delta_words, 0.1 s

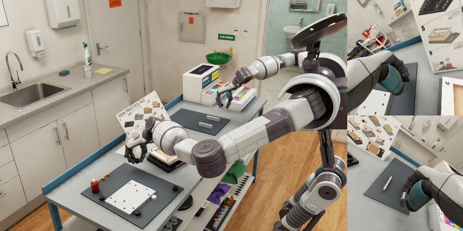R 314 859 1887, 0 100 -1, -83 0 56, 24, tips 21 35 153, 30 80 155, 6 80 154. L -222 945 1396, 0 100 0, 99 0 -10, 17, tips 22 -39 153, 34 -75 154, 9 -76 154. Base. Camera 1023, -1 44 90, 100 3 0

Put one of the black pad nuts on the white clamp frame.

R right 0 open 1t500499500i500500500m500499500 L right 18 up 36 away 22 tipaway 0 close 15t500486496i498508497m500507497 B500500500
